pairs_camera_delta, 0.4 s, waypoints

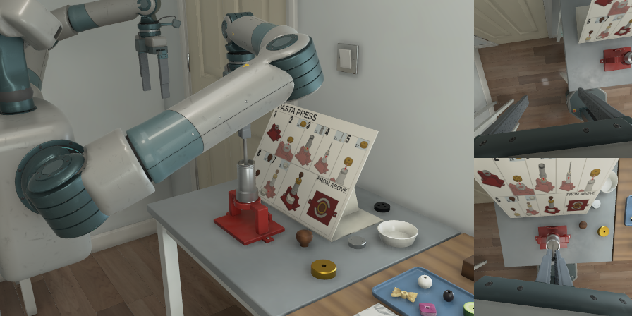R 19 -65 1272, 5 94 35, 35 31 -88, 9. L -251 -209 1548, 4 94 34, 54 27 -80, 128. Base. Camera 651, -4 -94 -35

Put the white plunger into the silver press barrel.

R: position x=+2 y=+46 z=+17 rotation rx=-0.1 ry=+0.0 rz=+0.1 grip=-9 | L: position x=+1 y=+0 z=+0 rotation rx=-0.1 ry=+0.0 rz=+0.1 | base forward=+0 left=+0 turn_left=+0.0
